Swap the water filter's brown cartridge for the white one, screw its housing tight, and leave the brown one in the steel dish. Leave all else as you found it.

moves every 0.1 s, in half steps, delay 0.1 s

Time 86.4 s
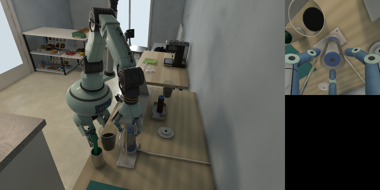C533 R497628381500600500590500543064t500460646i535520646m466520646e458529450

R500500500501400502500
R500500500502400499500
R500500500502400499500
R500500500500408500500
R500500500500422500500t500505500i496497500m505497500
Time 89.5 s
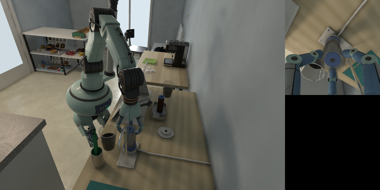C533 R497628381501600500481500402049t500467645i529517645m472516646e458529450

R500500500498600501500
R500500500498588501500
R500500500500574500500
R500500500500562500500
R500498500498550501500
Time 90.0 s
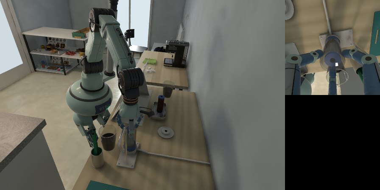C533 R497628381500600501417501444049t500467645i529516645m473517646e458529450

R502498499498536501500
R502500499498528501500
R502498499500524500500
R501498497500522500500
R501498497500524500500i463481479m533477479
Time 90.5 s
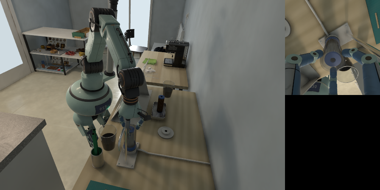C533 R497628381500600500405501468049t500467645i530515645m474518646e458529450

R501498497498524501500
R501498497498518501500
R501498497500512500500
R501498497500508500500
R501498497500508500500i462482478m532476479
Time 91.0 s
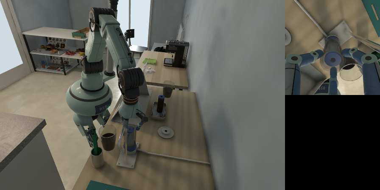C533 R497628381500600500402500482049t500467645i531515646m474518645e458529450

R501498497500510500500
R501498497500510500500i461484479m530475480
R501498497500510500500
R500500500500498500500i460485479m529473480
hold
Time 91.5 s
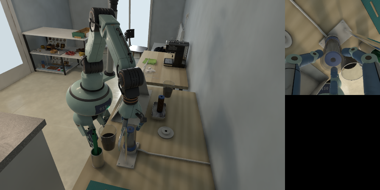C533 R497628381501600500401501484049t500467645i531514646m475519645e458528451

hold
Ri459485478m529473480
hold
Rt500516494i476490491m518486491
Rt500502500i497499500m502498500
Rt500498500i501501500m499501500
Rt500497500i502502500m497501500
hold
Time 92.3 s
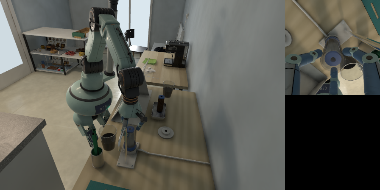C533 R497628381501600500401501484055t500464646i534516646m473520646e458528451

hold
R500498500m499500500
R500490500
R500476500500502500500t500499500i500501500m496501500
R499460503500504500500t500498501i500502501m495500501
R494448507500510500500
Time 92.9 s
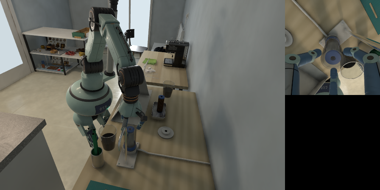C533 R497624381501600500401501485058t500463646i534517646m470521646e457527452

R488438514500520500500i500502500m497499500
R482434520497524499500t500489500i509506500m490505500
R477442527491522495500t500485500i512508500m487507500
R469452530485514489500
R463460531476498484500
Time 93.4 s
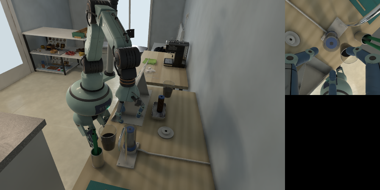C533 R493608386504600495400504503083t500450647i543524647m458525647e450518465

R456468525466480481500
R452470520459468478500
R452472515455468480500
R459474511461474484500
R467478505469482487500
